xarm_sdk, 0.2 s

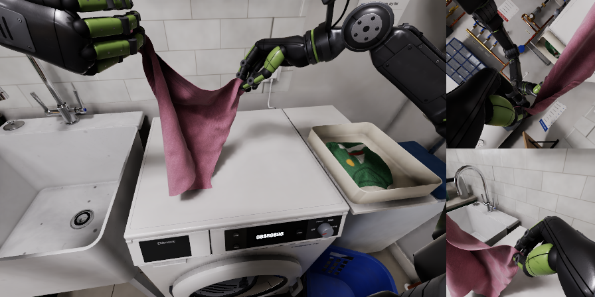R 477 -197 1140, 2 67 -74, 96 19 19, 0, tips 15 44 122, 21 55 125, 4 54 124, -12 51 122, -28 53 109. L 424 0 1253, 61 -78 -11, 76 54 35, 0, tips 12 -40 125, 21 -50 126, 4 -51 126, -13 -47 122, -28 -49 110. Base. Head -18 42. Camera 102 -27 1318, 71 -23 -67, -31 -95 0
right.set_servo_cartesian([476.5, -197.0, 1139.6, 165.5, -39.7, 110.5])
right.set_gripper_position(0)
right.move_thumb(15.0, 44.2, 122.2)
right.move_index(20.7, 55.4, 125.0)
right.move_middle(4.2, 53.8, 123.9)
right.move_ring(-12.3, 50.9, 121.7)
right.move_little(-27.8, 52.9, 108.9)
left.set_servo_cartesian([423.9, -0.3, 1252.8, 107.4, 68.6, 54.1])
left.set_gripper_position(0)
left.move_thumb(11.6, -40.2, 124.7)
left.move_index(20.9, -50.0, 125.5)
left.move_middle(3.8, -50.7, 126.4)
left.move_ring(-12.5, -47.1, 121.9)
left.move_little(-28.0, -49.0, 109.5)
base.move(0.0, 0.0, 0.0)
head.move(-18.1, 41.9)

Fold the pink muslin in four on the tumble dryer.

right.set_servo_cartesian([476.5, -197.0, 1139.0, 165.6, -39.7, 110.5])
right.move_thumb(16.3, 51.4, 119.6)
right.move_index(20.2, 48.1, 122.1)
right.move_middle(4.3, 52.4, 123.2)
right.move_ring(-12.3, 50.8, 121.7)
right.move_little(-27.7, 53.1, 108.9)
left.set_servo_cartesian([429.4, -5.6, 1240.3, 90.3, 53.3, 40.7])
left.move_thumb(16.4, -58.2, 118.4)
left.move_index(20.6, -40.8, 122.0)
left.move_middle(4.5, -43.7, 122.9)
left.move_ring(-12.5, -47.0, 122.0)
left.move_little(-27.9, -48.9, 109.5)
base.move(0.1, 0.0, 0.0)
